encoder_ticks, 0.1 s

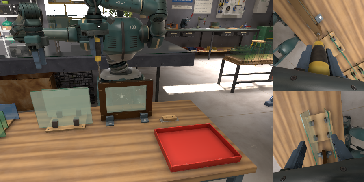R joints 103 78 -81 111 -79 109 -55, 373 -386 1072, 0 0 -100, -100 1 0, 57. L joints 116 -12 -89 68 114 -96 -60, 388 -142 1118, 2 1 -100, 64 -77 1, 29. Torso joints 379. Base. Camera 1179 -109 1279, -90 16 -41, 18 98 1
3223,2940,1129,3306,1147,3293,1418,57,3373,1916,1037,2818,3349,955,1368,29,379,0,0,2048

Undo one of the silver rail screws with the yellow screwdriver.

3224,2938,1129,3304,1146,3297,1418,57,3397,1909,1002,2805,3390,968,1692,1,378,0,0,2048
